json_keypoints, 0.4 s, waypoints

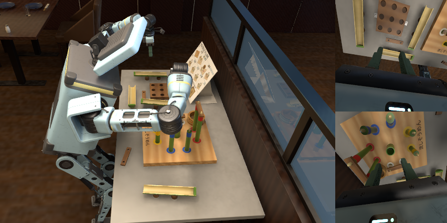R 473 -86 281, 1 -1 -100, -97 24 -1, 50. L 410 415 318, 6 -5 -100, -13 -99 5, 42. Base. Camera 134 -1195 1193, 19 74 -64, 98 -21 5
{"right": {"points": [471.4, -85.7, 401.3, 506.7, -94.8, 281.7, 439.0, -78.2, 280.8]}, "left": {"points": [402.8, 421.5, 437.8, 406.0, 384.4, 319.6, 413.8, 445.5, 316.7]}, "base": [0.0, 0.0, 0.000]}

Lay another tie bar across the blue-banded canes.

{"right": {"points": [457.1, -85.5, 396.2, 491.3, -95.3, 276.4, 423.8, -77.8, 276.0]}, "left": {"points": [403.0, 421.2, 437.9, 406.2, 384.2, 319.7, 414.0, 445.4, 316.9]}}
